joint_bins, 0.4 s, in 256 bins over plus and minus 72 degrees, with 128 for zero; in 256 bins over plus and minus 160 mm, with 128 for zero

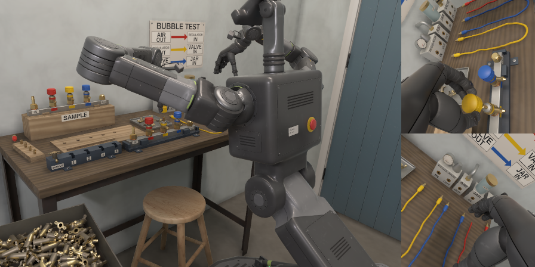R joints 119 58 -71 121 -97 97 -119, 453 -223 235, 0 0 -100, 100 0 0, 96, tips 15 -12 123, 21 106 124, 4 106 125, -13 107 122, -28 104 102. L joints 136 53 -115 120 108 -47 4, 446 123 134, 0 0 -100, -53 85 1, 23, tips 14 -27 125, 25 -65 126, 6 -66 125, -10 -42 56, -22 -42 51. Torso joints 169. Base. Camera -509 857 479, 67 -66 -35, -69 -73 6

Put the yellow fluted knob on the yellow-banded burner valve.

128 128 128 128 128 128 128 255 128 128 128 128 128 128 128 128 128 128 128 128 128 128 128 128 128 128 129 127 128 130 22 128 128 128 128 128 128 128 128 128 128 128 128 128 128 128 128 128 128 128
